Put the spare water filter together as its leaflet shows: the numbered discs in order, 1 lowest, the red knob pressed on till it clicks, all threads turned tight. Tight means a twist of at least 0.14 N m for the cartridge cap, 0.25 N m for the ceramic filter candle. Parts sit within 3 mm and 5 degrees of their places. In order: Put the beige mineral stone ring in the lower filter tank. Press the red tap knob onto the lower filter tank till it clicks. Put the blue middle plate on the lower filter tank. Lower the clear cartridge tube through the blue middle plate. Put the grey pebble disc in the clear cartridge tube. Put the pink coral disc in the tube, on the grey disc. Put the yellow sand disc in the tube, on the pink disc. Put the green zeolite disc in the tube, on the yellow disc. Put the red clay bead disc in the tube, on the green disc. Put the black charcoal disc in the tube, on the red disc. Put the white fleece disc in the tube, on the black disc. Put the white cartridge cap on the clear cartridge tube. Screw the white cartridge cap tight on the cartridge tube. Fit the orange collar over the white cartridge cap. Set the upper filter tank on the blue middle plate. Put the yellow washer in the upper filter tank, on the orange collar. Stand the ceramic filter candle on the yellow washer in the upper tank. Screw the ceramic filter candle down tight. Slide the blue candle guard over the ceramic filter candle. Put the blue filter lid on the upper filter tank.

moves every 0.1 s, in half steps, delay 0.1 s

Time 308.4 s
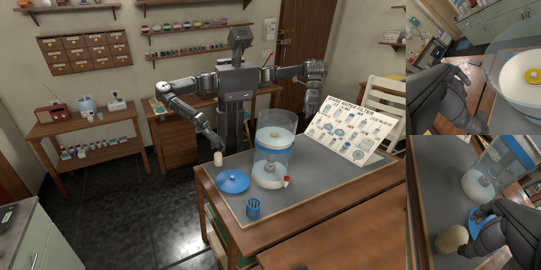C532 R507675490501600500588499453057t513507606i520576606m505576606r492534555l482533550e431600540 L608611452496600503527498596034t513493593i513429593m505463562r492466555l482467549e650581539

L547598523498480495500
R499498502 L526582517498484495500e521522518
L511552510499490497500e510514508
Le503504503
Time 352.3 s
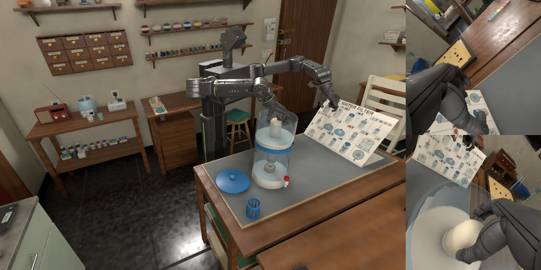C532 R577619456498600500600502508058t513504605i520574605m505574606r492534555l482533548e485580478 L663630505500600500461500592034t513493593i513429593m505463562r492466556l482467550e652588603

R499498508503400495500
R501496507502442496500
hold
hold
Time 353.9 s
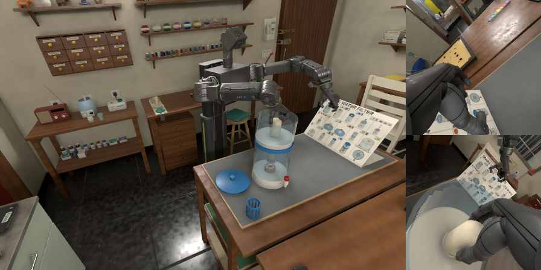C532 R577619457499600500586501551047t512503604i520563605m505563606r492534555l482533550e493582477 L663630506500600500461500592034t513493593i513429593m505463562r492466556l482467550e652588603

R499504498500548497500t501507500i499497499m500495498
R499502498500546497500t501521499i498491498m500489497r500500498l500500499
R499502498502544499500t502532495i498486496m500483494l500500498
R499500498500544500500t502534494i498484496m500483494r500500497l501500498
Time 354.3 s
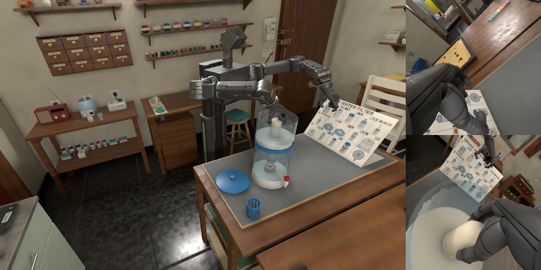C532 R578620457500600500596500527044t512505605i520561605m505563605r492534555l482533550e487580477 L663630506500600500461500592034t513493593i513429593m505463562r492466556l482467550e652588603

R499500498500542500500t502534492i498483495m499481493l501500498e487476509
R499500498499542498500r500500498l501500498
R497500500499542498500r500500498l500500498
R497500500499542498500r500500498l500500498
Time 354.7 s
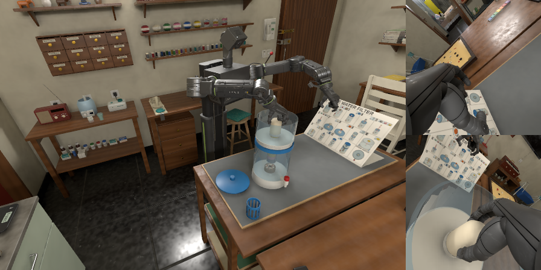C532 R578620457500600500600500503042t512507604i521560605m505562605r492534552l483533547e484577479 L663630506500600500461500592034t513493593i513429593m505463562r492466556l482467550e652588603

R497500500500542500500t502530494i498485496m500483494r500500498l500500498
R499500498500542500500t502532494i497484496m500482494r500500498
R497500500500542500500t502533493i497483495m500481493r500500498l500501498
R497500500500544500500r500501498
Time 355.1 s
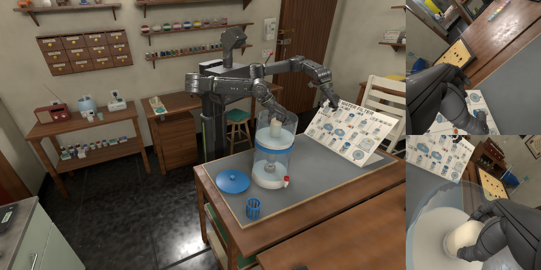C532 R578620456500600500598500480042t512507604i521560605m505562605r492534550l482533545e483573480 L663631506499600500461500592034t513493593i513429593m505463562r492466556l482467550e652588603

R496500498500544500500
R496498498500544500500
R496498498499542498500e510484505
R496498498499542498500r499501499l500501500
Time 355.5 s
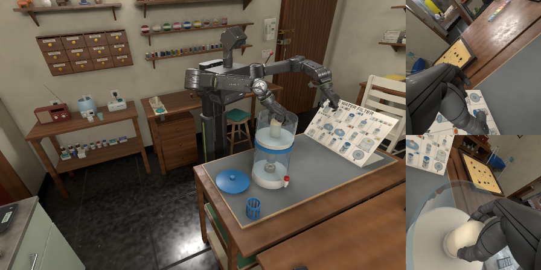C532 R578620456500600500590501457042t512507604i520560605m505562605r492535548l482534543e483569482 L663631506499600500461500592034t513493593i513429593m505463562r492466556l482467550e652588603

R496500498499542498500e514492501
R496498498500544500500t502530494i498485496m500483494e516498500
R496498498500544500500t503533493i498483495m500481493r500501499
R496498498500542500500
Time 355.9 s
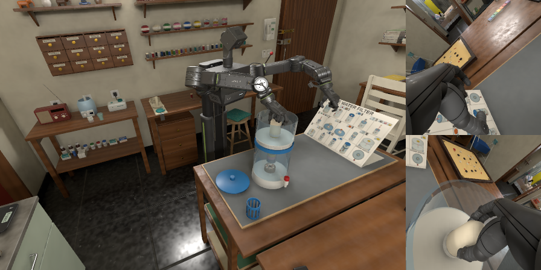C532 R578620455500600500578500437042t512507604i520560605m505562605r491535547l482535543e484567483 L663631506499600500461500592034t513493593i513429593m505463562r492466556l482467550e652588603

R497498500499542498500t502530494i498485496m499483494
R497498500499542498500t501523497i498488497m499486496l500500499
R497498500499542498500
R494498500500542500500
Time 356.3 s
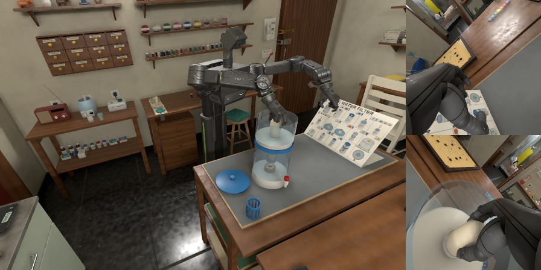C532 R578620455500600500561500421042t512507604i521560605m505562605r492536547l482535543e487566483 L663630506500600500461500592034t513493593i513429593m505463562r492466556l482467550e652588603

R496500501500544500500t501524497e533480508
R494500500500544500500
R496498501500544500500
R496498501500542500500t501526496m500485495
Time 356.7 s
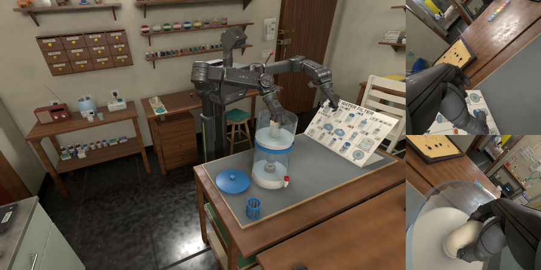C532 R577620455500600500541500409043t512506604i521560605m505562606r492536546l482535542e492563484 L663630506500600500461500592034t513493593i513429593m505463562r492466556l482467550e652588603

R496500501500542500500t502529495i497486496m500484494e541478515
R494500500500542500500t502524497i498489498m500486496
R496498501500542500500
R496500501500542500500t502528496i498487497m500485495
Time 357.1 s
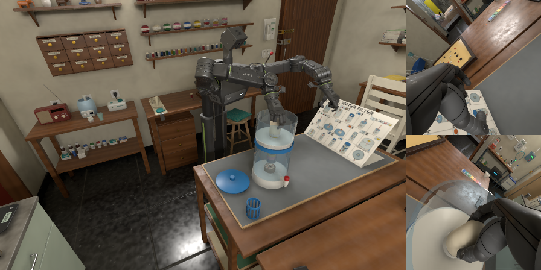C532 R577620455500600501518501402042t512506604i521560605m505562605r492536546l482535542e497560486 L663631506500600500461500592034t513493593i513429593m505463562r492466556l482467550e652588603

R494500502500542500500t502526496e545482519
R494500502500542500500t502524497i498488497m500486496e549476524
R494500502500544500500t502527496i497487497m499484495
R494500502498542501500t502531494i497485496m499483494e548482522
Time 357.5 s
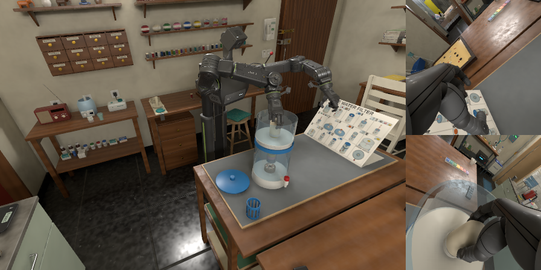C532 R577620454500600501495501400042t512506604i521560605m506562606r492536546l482535542e504557489 L663631505500600500461500592034t513493593i513429593m505463562r492466556l482467550e652588603

R496500501500530500500t503534493i497483495m499481493
hold
R497500503500506500500t502534493
Ri498484495
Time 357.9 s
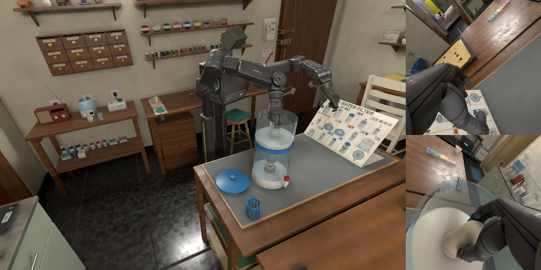C532 R577620454500600500477500403042t512506604i520560605m505562606r492536546l482535542e509554492 L664631506499600500461500592034t513493593i513429593m505463562r492466556l482467550e652588603

hold
hold
R497494503t501518498i499492498m500490497
R497490503t500501500i499500500m500499500
R497488503500492500500t500499500i500501500m500501500
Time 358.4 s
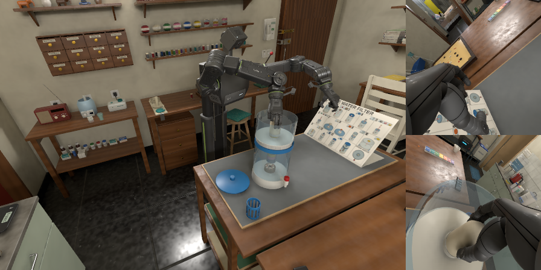C532 R577620454500600500476500403043t512506604i521560605m505562606r492536546l482535542e509554492 L663631506499600500461500592034t513493593i513429593m505463562r492466556l482467550e652588603

R497490505500484500500t500499500i500502500m500502500
R497492508500470500500t500499500i500502500m500502500
R497496508500456500500t500498500i500502500m500502500e466500495
R498498507500426500500t500494500i499512500m500511499r500499503l501498502e440512483
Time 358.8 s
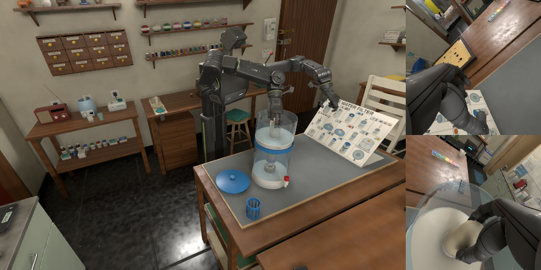C532 R576619455500600500486500401049t513504604i521564606m505565606r492536546l482535542e507554492 L663630506500600500461500592034t513493593i513429593m505463562r492466556l482467550e652588603

R501498507500396500500t500497500i499514499m500512499l500498504e408550457
R501498507500376500500t500501500i499510499m500508499r500498506
R498498504499366498500t500504500i500502500m500501500r500499503l500500505
R497498503499362498500t500504500
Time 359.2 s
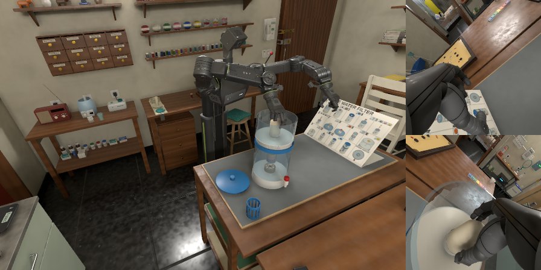C532 R577619456499600501540502408063t513501604i520576605m505576605r492534551l481533546e495559487 L663630506499600500461500592034t513493593i513429593m505463562r492466556l482467550e652588603

R497498503499360498500i500498500r500500502l501500503
R498496504500360497500
R497496503500360497500
R497498503500360497500r500500502l500500501
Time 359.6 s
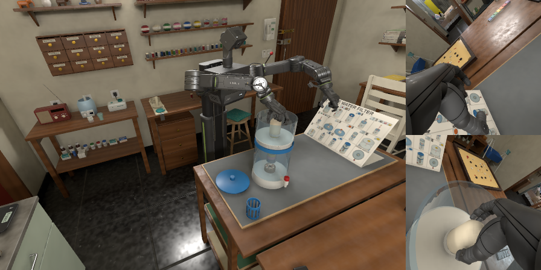C532 R577619457497600501592503462058t513504604i520574605m505575606r492534553l482533549e483571481 L663630506500600500461500592034t513493593i513429593m505463562r492466556l482467550e652588603

R497500503502360496500e544562475
R497500505503358497500
R498498507505364496500r500500501e595534487
R499498508503400495500
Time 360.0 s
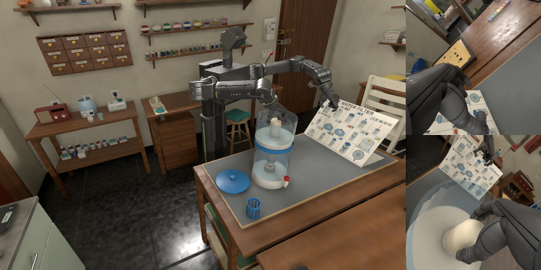C532 R577619457498600499593502536058t513504604i520574605m505575606r492534555l482533550e487581477 L663630505500600500461500592034t513493593i513429593m505463562r492466556l482467550e652588603

R500498506502442496500
R498498504
hold
hold
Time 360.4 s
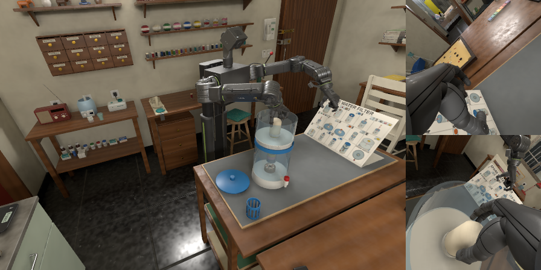C532 R577619458500600500576500565058t513504604i520574605m505575606r492534555l482533550e496584476 L663630506500600500461500592034t513493593i513429593m505463562r492466556l482467550e652588603

hold
R500500503500502500500t500503500i500496500m500497500
R501502502500506500500t500505500i500494500m500495500
R501502502500508500500t500502500i500494500
R501500502500512500500t499500500i500494500m500495500
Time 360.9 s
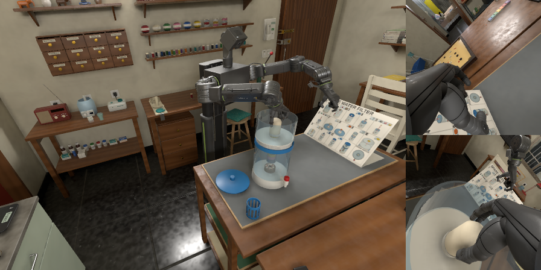C532 R577619458500600500576500565054t513505604i520571605m505572606r492534555l482533550e497584476 L663630505500600500461500592034t513493593i513429593m505463562r492466556l482467550e652588603

R501500502500516500500t500499500i500495500m500495500
R501500502500522500500t500501500i500495500m500495499
R500500500500530500500t500501500i500495500m500494499
R501502502500538500500i500496500m500495500
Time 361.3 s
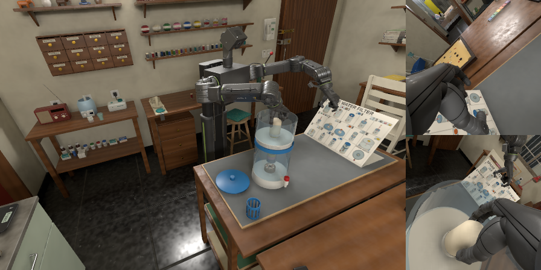C532 R577619457500600500581500559049t512504604i520564605m505566605r492534555l482533550e495584476 L663630506500600500461500592034t513493593i513429593m505463562r492466556l482467550e652588603

R500504500499546498500i500498500m500496500e469488503
R498504501499548498500t501503500i499500500m501500500
R498504501499548498500t502516499i499495499m500496498r500500499l500500499
R498502501500546500500t503529497i499488498m500490497r500500497l501500498
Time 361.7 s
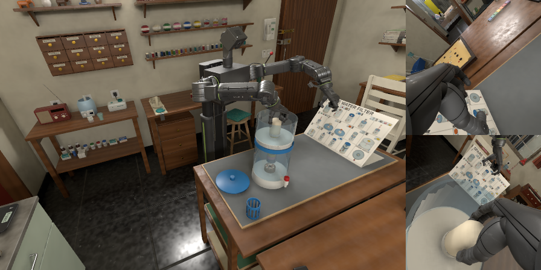C532 R578620457500600500592500539047t512503604i520562605m505563605r492534555l482533550e490582477 L663630506500600500461500592034t513493593i513429593m505463562r492466556l482467550e652588603

R500500500502544499500t504536493i498484496m499485495
R500500500502542499500i498484496m499485495l501500498
R500500500499542498500t504535492i498482495m499483494r500500498l501500498
R500500500499542498500r500500498e487476509
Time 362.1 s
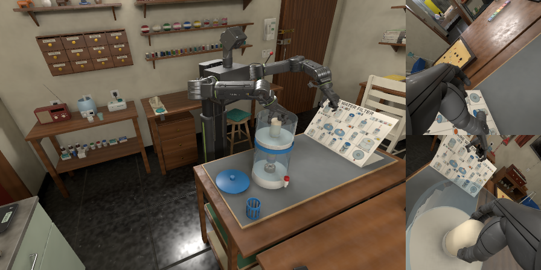C532 R577620457500600501599500515043t512507604i520561605m505562605r492534553l483533548e486580478 L663630506500600500461500592034t513493593i513429593m505463562r492466556l482467550e652588603

R500500500499542498500r500500498l500500498
R500500500500542500500
R500500500500542500500r500500498l500500498
R500500500500542500500
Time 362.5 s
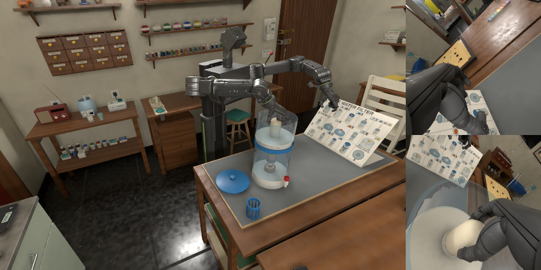C532 R578620456500600500600500492043t512507604i520561605m505562605r492534551l482533546e483576479 L663630506500600500461500592034t513493593i513429593m505463562r492466556l482467550e652588603

R500500500499544498500
R500500500499544498500r500501498l500501499e505470512
R500500500500542497500
R500500500500542497500
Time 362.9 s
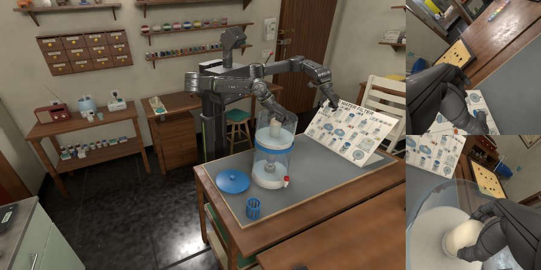C532 R578620456499600500595501468043t512506604i520561605m505562605r492534549l482533545e483572481 L663630506500600500461500592034t513493593i513429593m505463562r492466556l482467550e652588603

R500500500500542500500
R500500500500544500500m500484495r499501499l500501499e513488502
R500500500500544500500
R500500500499542498500
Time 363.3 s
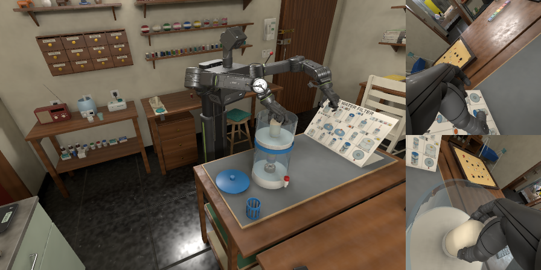C532 R577620456500600501585501447043t511506604i520561605m505562605r492535548l482534544e484568482 L663630506500600500461500592034t513493593i513429593m505463562r492466556l482467550e652588603

R500500500499542498500
R500500500499542498500
R499498498500544500500
R499498498500544500500e524498500
